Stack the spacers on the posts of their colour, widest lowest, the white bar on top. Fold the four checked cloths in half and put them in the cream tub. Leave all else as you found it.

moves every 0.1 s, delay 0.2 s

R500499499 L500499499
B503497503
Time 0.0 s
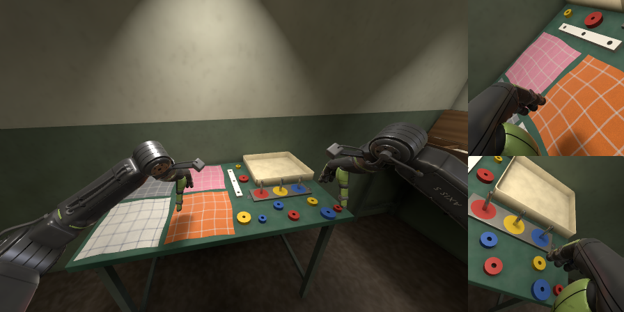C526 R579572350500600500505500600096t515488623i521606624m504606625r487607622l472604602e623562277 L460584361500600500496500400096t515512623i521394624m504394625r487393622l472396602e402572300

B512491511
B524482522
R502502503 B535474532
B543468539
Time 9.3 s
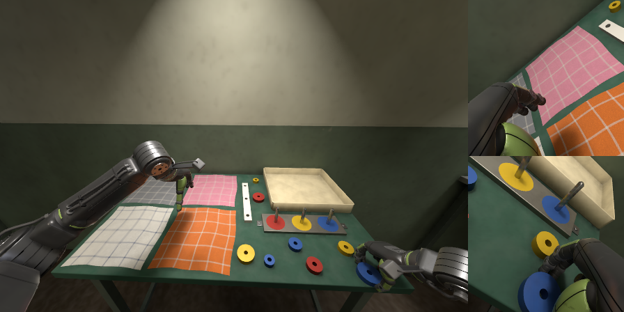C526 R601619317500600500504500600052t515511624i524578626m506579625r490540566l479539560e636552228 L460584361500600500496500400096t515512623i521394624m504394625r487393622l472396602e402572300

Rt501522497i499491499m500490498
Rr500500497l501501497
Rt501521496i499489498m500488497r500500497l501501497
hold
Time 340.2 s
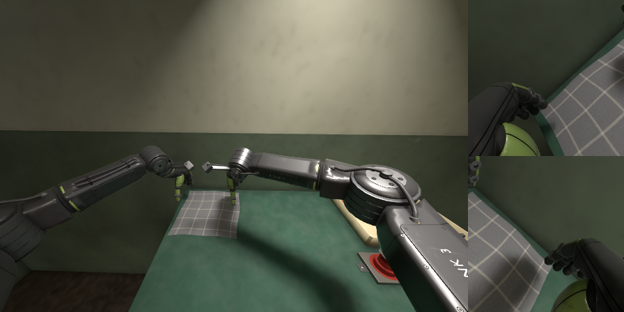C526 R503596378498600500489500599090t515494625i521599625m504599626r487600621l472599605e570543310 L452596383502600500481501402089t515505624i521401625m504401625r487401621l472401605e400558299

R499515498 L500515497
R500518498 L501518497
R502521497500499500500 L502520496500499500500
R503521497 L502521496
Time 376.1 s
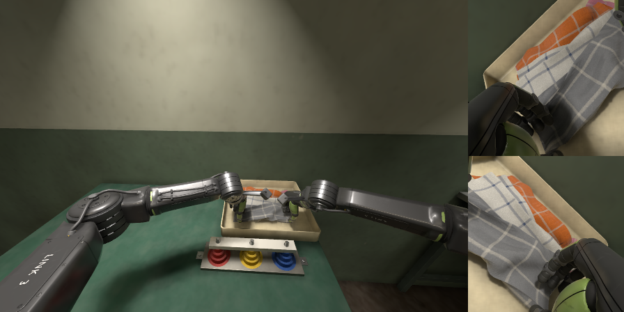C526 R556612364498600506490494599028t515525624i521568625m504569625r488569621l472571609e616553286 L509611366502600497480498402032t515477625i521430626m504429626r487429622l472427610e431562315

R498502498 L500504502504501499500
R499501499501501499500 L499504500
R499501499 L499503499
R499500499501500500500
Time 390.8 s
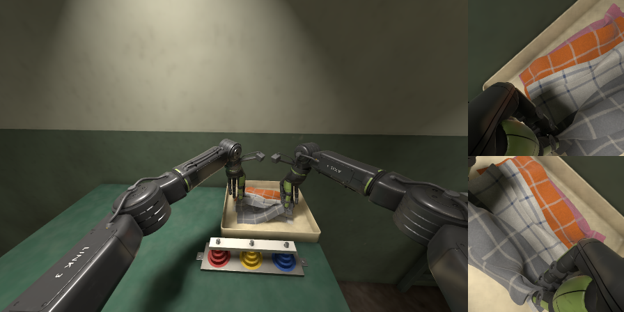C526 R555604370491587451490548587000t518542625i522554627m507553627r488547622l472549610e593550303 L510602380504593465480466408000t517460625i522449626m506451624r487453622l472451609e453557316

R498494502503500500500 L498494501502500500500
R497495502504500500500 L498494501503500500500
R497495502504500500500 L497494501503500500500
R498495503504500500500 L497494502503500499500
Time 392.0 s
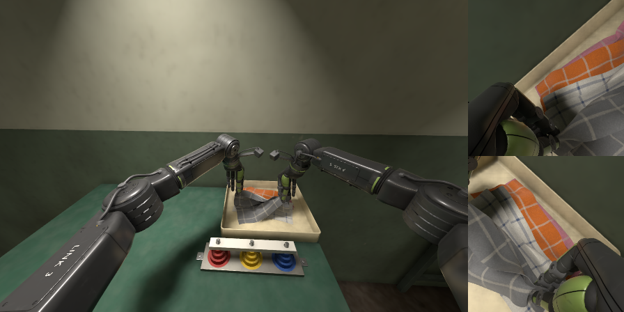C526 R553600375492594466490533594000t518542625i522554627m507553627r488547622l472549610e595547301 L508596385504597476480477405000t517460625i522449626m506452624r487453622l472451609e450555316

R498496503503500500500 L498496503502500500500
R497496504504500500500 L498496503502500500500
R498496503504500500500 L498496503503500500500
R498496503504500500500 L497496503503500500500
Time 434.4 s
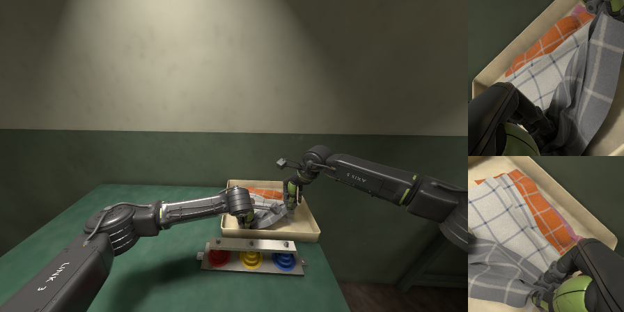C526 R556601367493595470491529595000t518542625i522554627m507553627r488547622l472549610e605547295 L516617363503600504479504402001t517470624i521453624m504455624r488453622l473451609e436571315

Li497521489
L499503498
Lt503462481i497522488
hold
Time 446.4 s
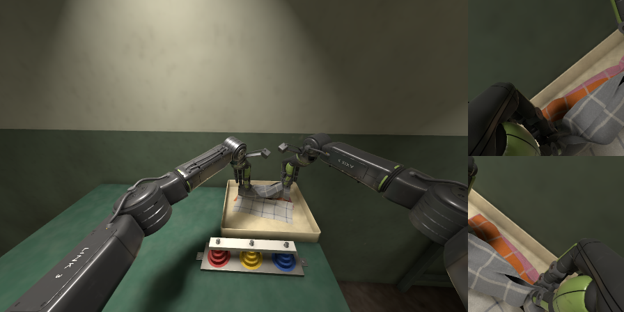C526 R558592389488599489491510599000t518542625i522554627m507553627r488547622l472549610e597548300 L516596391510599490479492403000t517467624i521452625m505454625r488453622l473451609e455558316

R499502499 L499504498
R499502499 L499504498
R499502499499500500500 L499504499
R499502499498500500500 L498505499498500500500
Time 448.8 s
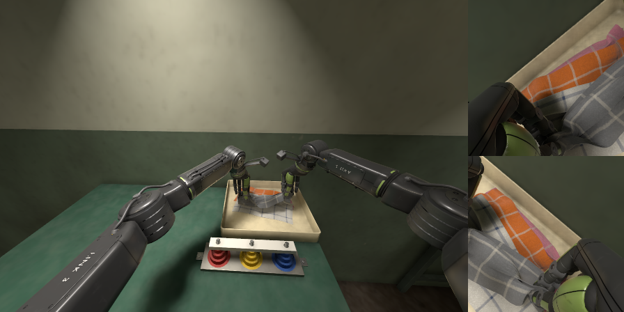C526 R558600380489596473491526596000t518542625i522554627m507553627r488547622l472549610e597549300 L516606385509597476479478405000t517467624i521452625m505454625r488453622l473451609e456562316

R499501494498500500500 L499500495499500500500
R498500494 L498500495498500500500
R498500494498500500500 L499500495498500500500
R499500494 L499500495
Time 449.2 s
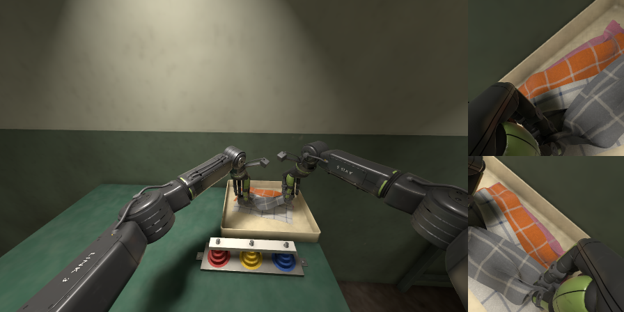C526 R558601378489595471491528596000t518542625i522554627m507553627r488547622l472549610e598549300 L516607384508596474479476405000t517467624i521452625m505454625r488453622l473451609e456563316

R499501494498499499500 L499500495498500500500
R499501494498500499500 L498500496
R498501494498500500500 L499500496498500500500
R499501494498500500500 L499500495e500497500
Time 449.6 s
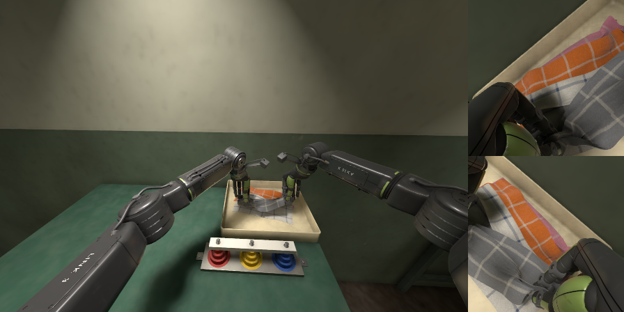C526 R558602376489594468490531595000t518542625i522554627m507553627r488547622l472549610e599549299 L515607382508595471480473406000t517467624i521452625m505454625r488453622l473451609e455563316

R499501494 L499500495499500500500
R499501494498500500500 L498500496498500500500
R499502494 L499501496
R499502494498500500500 L499500495498500500500
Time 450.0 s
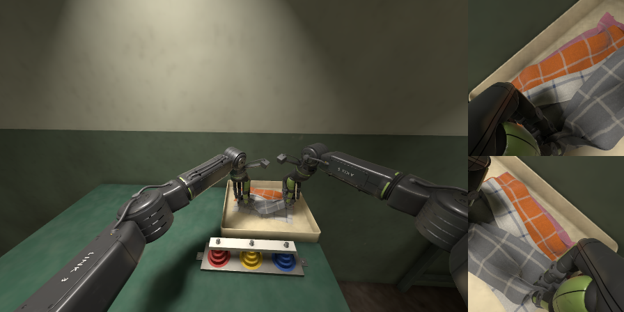C526 R558603374489593466490533594000t518542625i522554627m507553627r488547622l472549610e599550299 L515608381507595469480471406000t517467624i521452625m505454625r488453622l473451609e455562316

R499502494498500499500 L499500495
R499502494 L498500496499500500500
R499502494499500500500 L498500496
R499502494 L499500495499500500500
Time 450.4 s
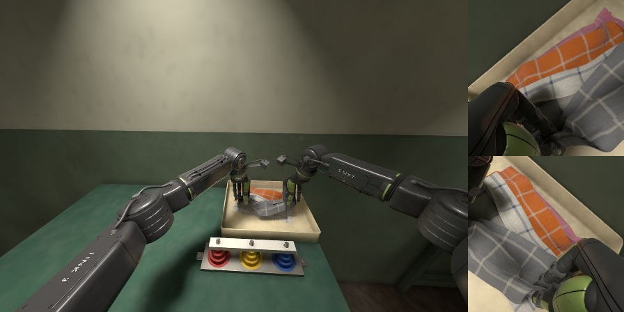C526 R557604371490592463490536593000t518542625i522554627m507553627r488547622l472549610e600550299 L515608379507594466480468407000t517467624i521452625m505454625r488453622l473451609e455563316

R498502494 L499500495
R499502495 L499500496
R499502495 L498500496
R499501495 L499500496
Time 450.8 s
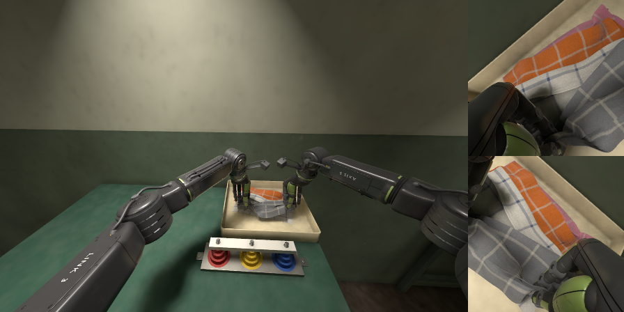C526 R557606369489592462490537593000t518542625i522554627m507553627r488547622l472549610e601550298 L515609378507594466480468408000t517467624i521452625m505454625r488453622l473451609e454563316

R499501495 L499500496
hold
hold
hold
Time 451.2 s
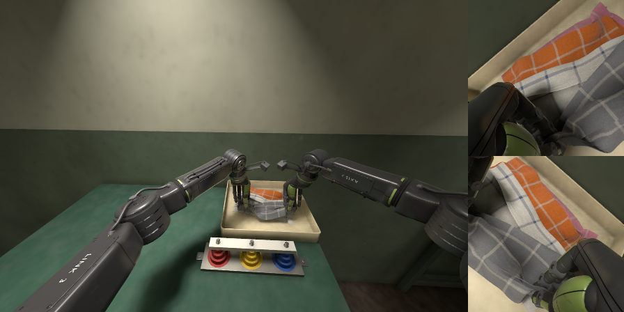C526 R557607368489592462490537593000t518542625i522554627m507553627r488547622l472549610e603551297 L515609377507594466480468408000t517467624i521452625m505454625r488453622l473451609e453564316

L499499499
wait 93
R499499498 L499499498
R499499497 L499499496
R499499496 L498500494499500500500
R499499495 L497500493
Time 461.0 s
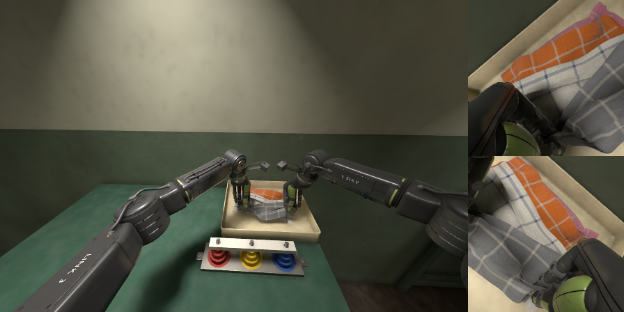C526 R557607367489592462490537593000t518542625i522554627m507553627r488547622l472549610e603551297 L515609376507594466480468408000t517467624i521452625m505454625r488453622l473451609e452564316

R499500495500500499500 L498499493
R499500495 L498499494499500500500
R499500496 L499500494
R499500496 L499500493499500500500
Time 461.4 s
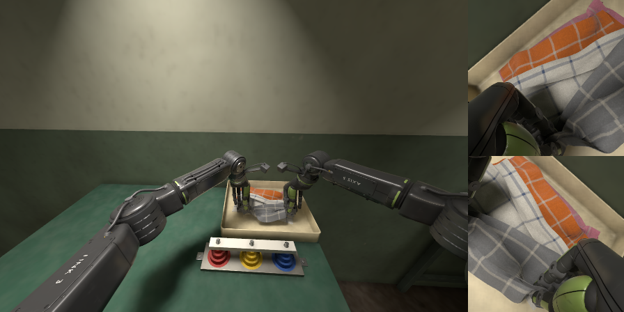C526 R557608366490592462491537593000t518542625i522554627m507553627r488547622l472549610e604551296 L515610374507593464480466408000t517467624i521452625m505454625r488453622l473451609e450565316

R499500495 L498500493
R499500495 L498500494499500500500
R499500495 L498501494
R499501496500499499500 L499501493499501501500
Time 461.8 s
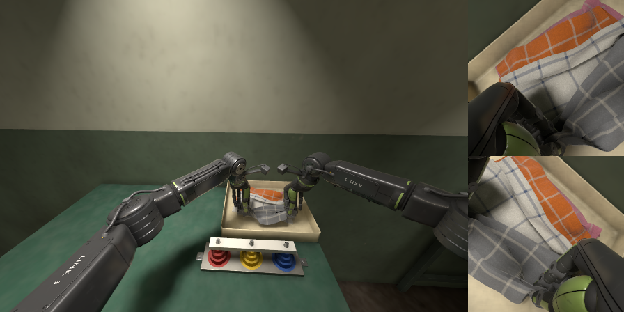C526 R557608364490592462491537593000t518542625i522554627m507553627r488547622l472549610e605551295 L514610372507593463480465408000t517467624i521452625m505454625r488453622l473451609e448566316

R499501496 L498501493
R499501496 L499500494499500500500
R499500496 L498500495
hold
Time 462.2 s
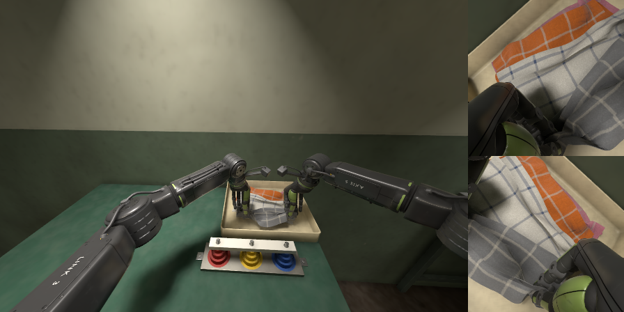C526 R557609363491592462490537592000t518542625i522554627m507553627r488547622l472549610e606551295 L514611369506592462480464409000t517467624i521452625m505454625r488453622l473451609e447566316

hold
hold
hold
hold
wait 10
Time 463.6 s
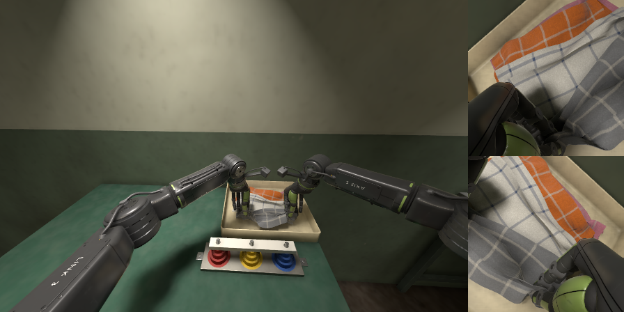C526 R557609363491592462490537592000t518542625i522554627m507553627r488547622l472549610e606551295 L514611369506592462480464409000t517467624i521452625m505454625r488453622l473451609e447567316

hold
hold
L499499499
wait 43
R500496501501501500500 L499496500
R500492503502501500500 L499493502501500500500
R500489504502500500500 L500491504502500500500
R499488505503500500500 L500491505503500500500
R499488506503500500500 L499489505504500499500
R499487507503500500500 L499488506504500499500
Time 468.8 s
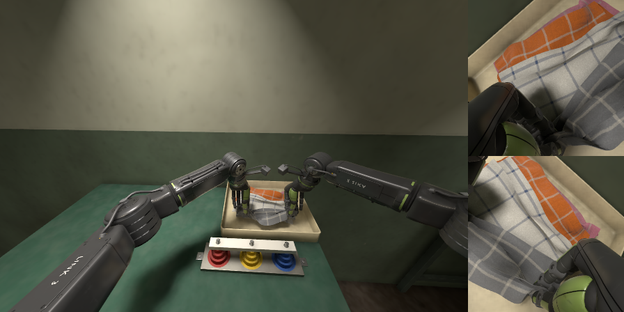C526 R557606364491593465491535593000t518542625i522554627m507553627r488547622l472549610e606550295 L514609370506593463480465408000t517467624i521452625m505454625r488453622l473451609e448565316

R499486508504500501500 L499489507504500500500
R500486510505501501500 L500490508504500500500
R501488511504501500500 L501490509504500499500
R500489511504500500500 L500490510504500499500
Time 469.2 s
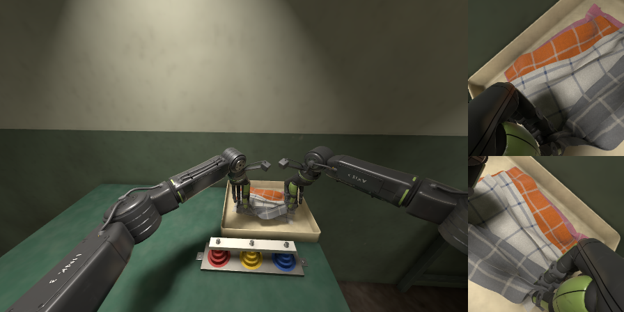C526 R557601368490595470490529595000t518542625i522554627m507553627r488547622l472549610e605548295 L514605374506595469480471407000t517467624i521452625m505454625r488453622l473451609e448563316

R499491512505500500500 L499493511505500499500
R499493514506500500500 L500495512505500500500
R499496517506500499500 L500497514505500500500
R500498520506500499500 L500498516506500499500
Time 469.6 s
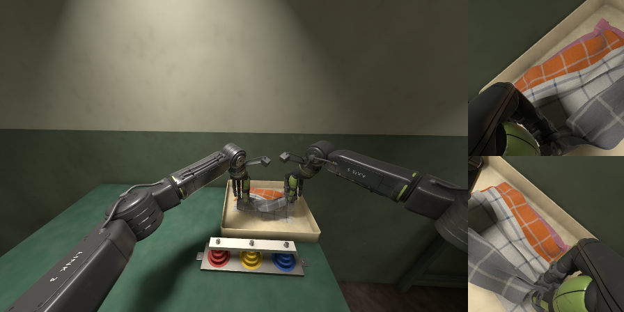C526 R558597374489597476491523597000t518542625i522554627m507553627r488547622l472549610e603548296 L515602379507597475479477405000t517467624i521452625m505454625r488453622l473451609e450561316

R500498522506500500500 L500499518507500499500
R500498522506500500500 L500499519507500500500
R500498517505500499500 L500499516505500500500
R500498511504500500500 L500499510504500499500
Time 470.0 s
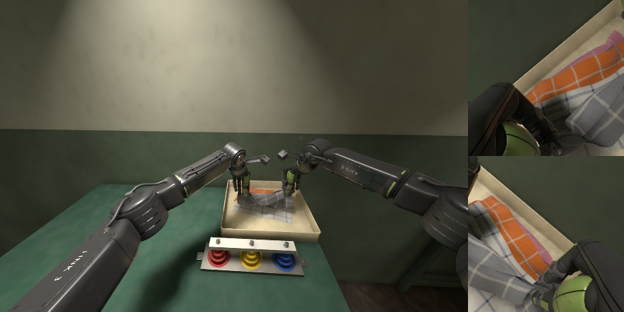C526 R558597384490598484491515598000t518542625i522554627m507553627r488547622l472549610e599549299 L515602387508598483479485403000t517467624i521452625m505454625r488453622l473451609e454561316

R499500503502500500500 L499500503502500499500
R499502497500500500500 L499502496499500500500
R499504491498500499500 L499505492497500500500
R499506488497500499500 L499508489496500500500e498502500
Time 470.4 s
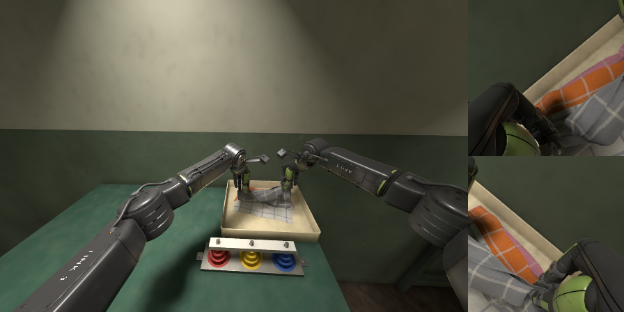C526 R558597388490599488491511599000t518542625i522554627m507553627r488547622l472549610e597549300 L516602391508599487479489403000t517467624i521452625m505454625r488453622l473451609e455561316

R499507486496500500500 L498509489496499500500
R498508485495500500500 L498508489496500501500
R498508486495500500500 L498507489495500500500
R499506488495500500500 L498505490495500500500
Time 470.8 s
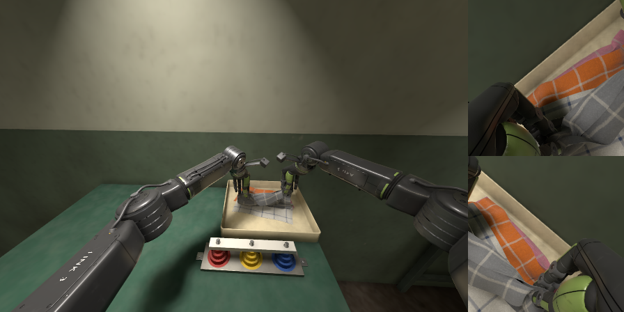C526 R558600383491598483491516598000t518542625i522554627m507553627r488547622l472549610e600550299 L515606387508598482479484404000t517467624i521452625m505454625r488453622l473451609e454562316

R499506489495500500500 L498503491496500500500
R498506489496500500500 L499503491497500501500
R498505490496500499500 L498503491497500501500
R499504490496500499500 L499502492496500500500
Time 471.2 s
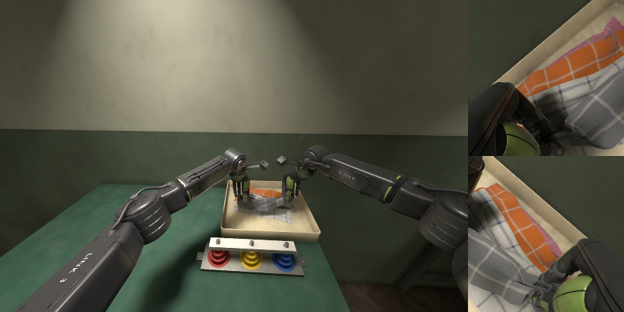C526 R558604378491597476491523597000t518542625i522554627m507553627r488547622l472549610e601551298 L515608383507597475479477405000t517467624i521452625m505454625r488453622l473451609e453564316

R499504491496500500500 L498502493496500500500
R499505491496500500500 L498502493497500500500
R499504492496500500500 L499501494497500501500
R499503493497500500500 L499500494497500501500
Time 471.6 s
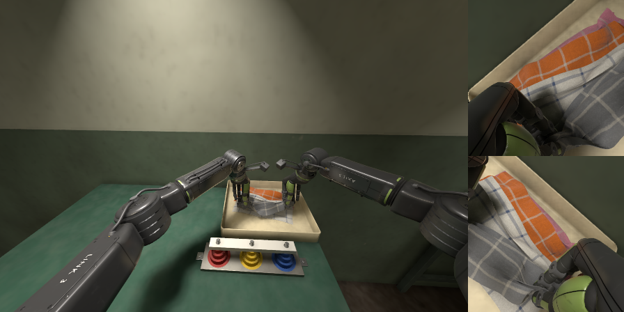C526 R558606374491595470491529595000t518542625i522554627m507553627r488547622l472549610e601552298 L515610380507595470479472406000t517467624i521452625m505454625r488453622l473451609e453564316

R499503494497500500500 L499500495498500500500
R499502495 L498500496498500500500
R499501497499500500500 L498500497
hold
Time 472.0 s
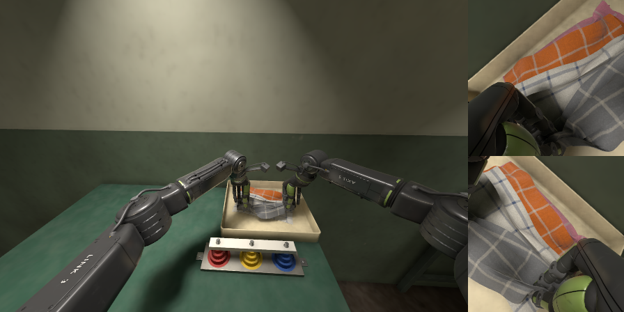C526 R558608371491594466491533594000t517542625i522554627m507553627r488547622l472549610e601552298 L515611378506594467480468407000t517467624i521452625m505454625r488453622l473451609e453565316

hold
hold
hold
hold
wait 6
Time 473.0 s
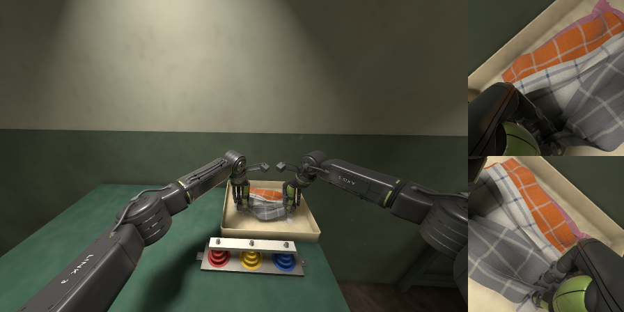C526 R558609371491593465491534594000t517542625i522554627m507553627r488547622l472549610e601553298 L515611378506594466480468408000t517467624i521452625m505454625r488453622l473451609e454565316

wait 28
R499498498 L499498498
Rt503539477m498486492 Lt503463482l500499500
R499499497t501526486i498486493m497494495r499508501l499506501e499497501 L499499497t501473490i499511495m500500498r499492501l498493501
R499499497t498498498i499508500m497509499r499521502l498518501 Lt499497499i500487502m499485501r499481501l497480502
R499499497t497477500i499520499m497519500r498530501l499526500 L498500496t498516501i500474501m499475501r500473500l499474500
R499499497t498471500i499520499m498523499r500522500l501524499 Lt497521501i500473500m500474500r500480500
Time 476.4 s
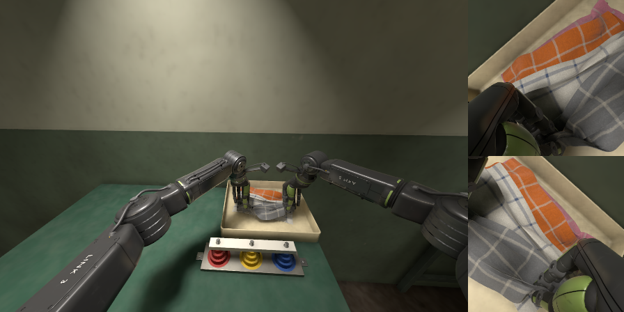C526 R558609370491593465491534594000t517543624i522556627m505555626r487555623l471555611e602552298 L515611377506594466480468408001t517465623i523449626m504448625r487446623l471444610e453565316

R499499496i499518499r501510498 L499499496i498482498r501491499
R499499496t500490500i500507499m499507499r502504498l502507499 L499499496t500507500i499492499r500494499l502493499
R499499496r501502499 L499499496m500498500
Rt500501500 L499499497l501497500
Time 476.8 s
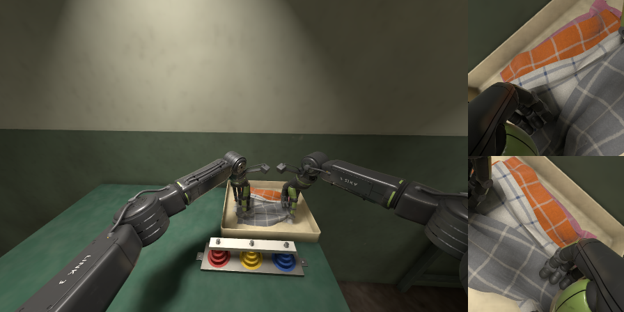C526 R558609369491593465491534594047t515515624i521578625m504577625r487576622l472579610e603552297 L515611376506594466480468408046t515484624i521424625m504423626r487426622l472423609e452565316

R499499497t500501500 L498499497
R499499496 L498499496
L499499496
R499498497 L500499497
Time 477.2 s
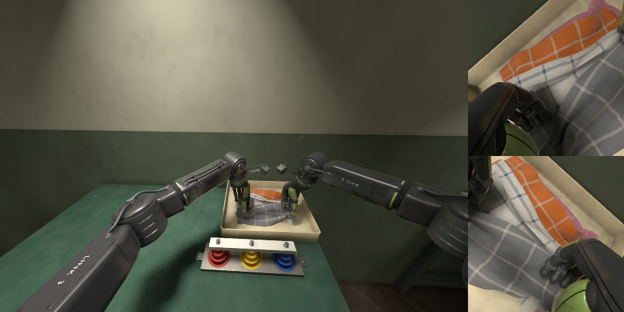C526 R558609368491593465491534594046t515516624i521577625m504577625r488578622l473580609e603552296 L514611375506594466480468408046t515484624i521422625m504422626r487422622l473420609e450566316

L499499498
R499499498 L499499498
L499499498
hold
hold
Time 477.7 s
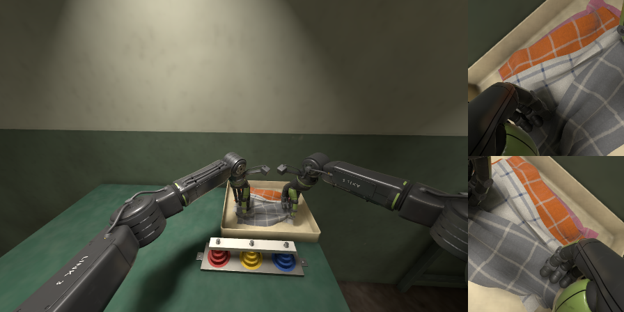C526 R558609368491593465491534594046t515516624i521577625m504577625r488578622l473580609e604551296 L514611374506594466480468408046t515484624i521422625m504422626r487422622l473420609e450566316

hold
R499496498 L499496499
R499494498 L499493498
R499491498 L498490498
R500490498 L498489498
R500488497 L497487497
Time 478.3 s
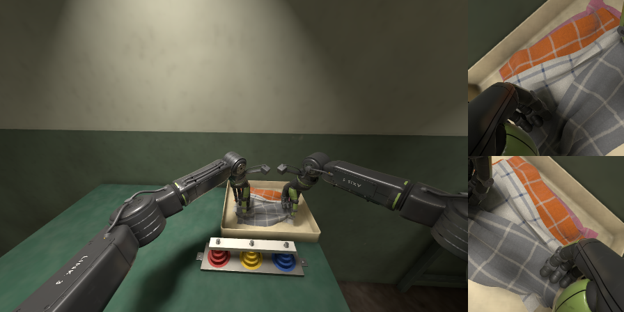C526 R558608367491593465491534594046t515516624i521577625m504577625r488578622l473580609e604551296 L514610374506594466480468408046t515484624i521422625m504422626r487422622l473420609e450565316

R500488497 L497486497
R500487497 L496485498
R501486497 L496485497
R502486497 L496485497
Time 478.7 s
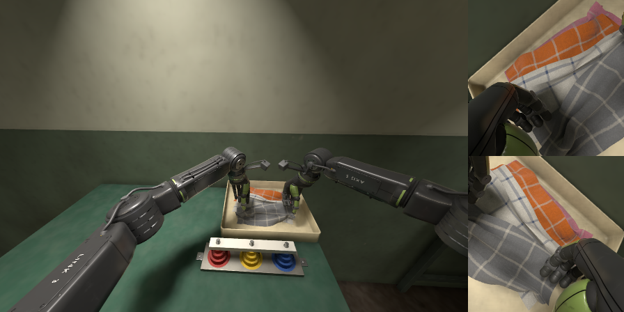C526 R558603367491593465491534594046t515516624i521577625m504577625r488578622l473580609e605549295 L514605373506594466480468408046t515484624i521422625m504422626r487422622l473420609e448563316

R502488498 L495486497e497490501
R502489498 L494487498
R502489498 L495488498
R501490498 L496490498
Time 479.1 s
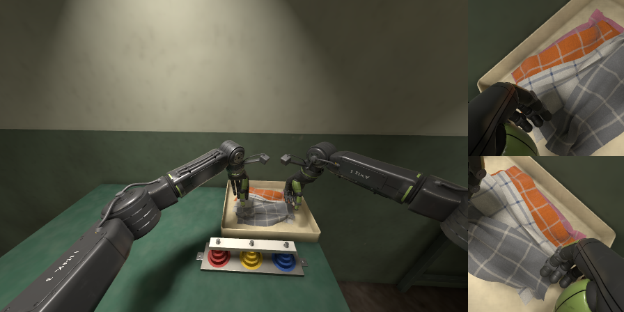C526 R559598366491593465491534594046t515516624i521577625m504577625r488578622l473580609e606547294 L512598373506594466480468408046t515484624i521422625m504422626r487422622l473420609e446559317

R501493498 L496492498
R500496498 L497495499
hold
hold
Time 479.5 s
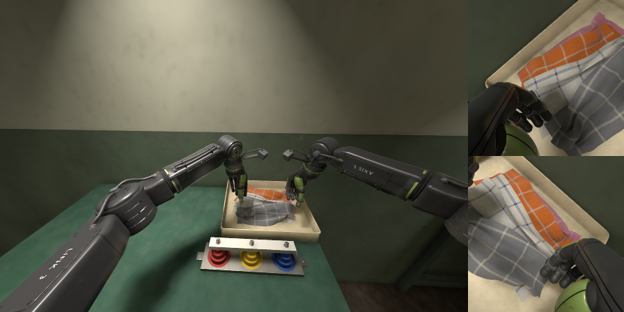C526 R560595365491593465491534594046t515516624i521577625m504577625r488578622l473580609e606546294 L511595372506594466480468408046t515484624i521422625m504422626r487422622l473420609e445558317

hold
L500501497502500500500t500494500i500505500m500506500r500505500l500504500
L500503496504500500500
L500506496505500500500i500505500m500506500r500505500l500504500
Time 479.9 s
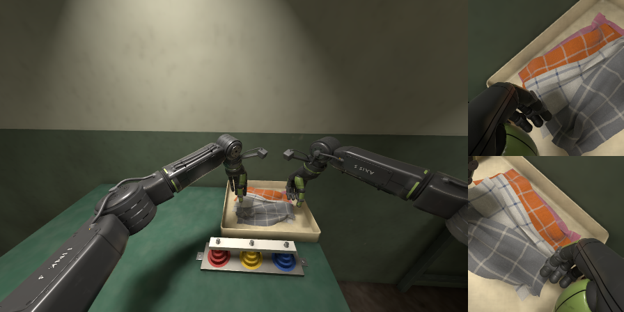C526 R560595365491593465491534594046t515516624i521577625m504577625r488578622l473580609e606546294 L511595372506594467480469407044t515483624i521423625m504424626r487423622l473421609e445558316

L500507495506499500500t499500500i500501500m500501500r500504500l500505500
L501508494507499501500t500491498i500505499m500503499l500504500
L501509493508499501500t500498500i500503500m500501500
L501510493508499500500t501490498i500505499m500504499
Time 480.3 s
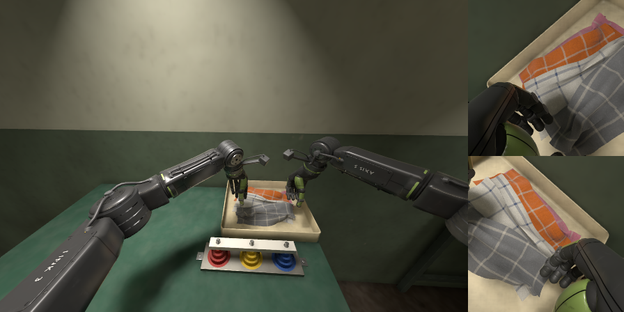C526 R560595365491593465491534594046t515516624i521577625m504577625r488578622l473580609e606546294 L511598371505597476481477405034t515478624i521428625m504429625r487429622l472427609e441560316

L501511493508499500500t500503501i500498501m499500500
L501512494509499500500t500502501i500499501
L501511494509499500500m500499500
L500512495509499501500
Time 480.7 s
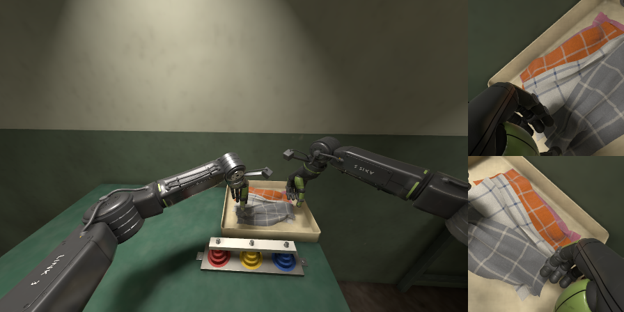C526 R560595365491593465491534594046t515516624i521577625m504577625r488578622l473580609e606546294 L512604369505599490483491402030t515475624i521430626m503430625r487430622l472428609e437564316

L500512495508499501500
L500511496
L500511498501500500500
L500510499
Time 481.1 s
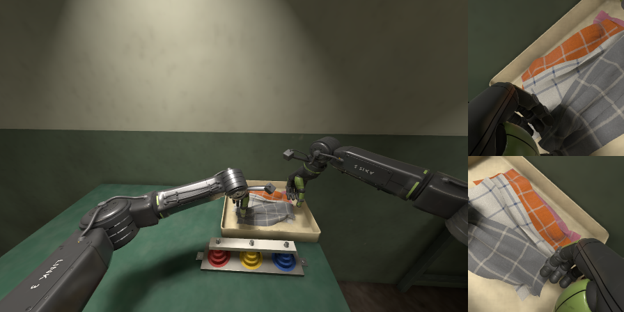C526 R560595365491593465491534594046t515516624i521577625m504577625r488578622l473580609e606546294 L513609368504600499484500401030t515476625i521430626m504430625r487430622l472428609e435568315

L499508499
L499506499e498501499
R499498499 L499505498
hold
